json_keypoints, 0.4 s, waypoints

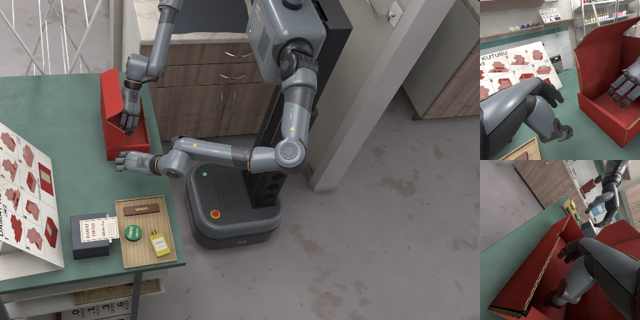R 577 19 34, 32 2 -95, 4 100 3, 79, tips 17 -1 124, 28 95 125, 6 95 125, -17 95 121. L 591 263 119, 8 -46 -88, -96 21 -20, 51, tips 17 -13 124, 27 -81 125, 6 -81 125, -16 -81 121. Base. Camera 783 1263 1580, -31 -52 -79, -95 25 20
{"right": {"points": [538.6, 17.0, 147.8, 575.5, -30.1, 32.6, 579.1, 68.8, 35.8], "thumb": [16.6, -0.7, 123.9], "index": [27.9, 94.5, 124.7], "middle": [5.6, 95.0, 124.7], "ring": [-16.9, 95.1, 120.8]}, "left": {"points": [581.0, 317.8, 224.7, 557.0, 270.1, 111.5, 624.8, 255.1, 125.7], "thumb": [17.1, -13.4, 123.7], "index": [26.6, -80.6, 125.0], "middle": [5.6, -80.8, 124.8], "ring": [-15.7, -81.2, 121.0]}, "base": [0.0, 0.0, 0.000]}

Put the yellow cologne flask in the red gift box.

{"right": {"points": [509.1, -1.9, 218.4, 527.0, -56.8, 101.1, 544.3, 45.5, 101.7], "thumb": [16.9, -3.4, 123.9], "index": [27.8, 95.9, 124.7], "middle": [5.6, 97.4, 124.7], "ring": [-16.9, 97.0, 120.8]}, "left": {"points": [564.6, 370.9, 230.4, 534.7, 345.6, 109.9, 615.3, 338.4, 118.9], "thumb": [17.1, -7.8, 123.6], "index": [27.1, -85.7, 124.9], "middle": [5.6, -86.0, 124.7], "ring": [-16.1, -86.4, 120.9]}, "base": [0.1, 0.0, 0.000]}
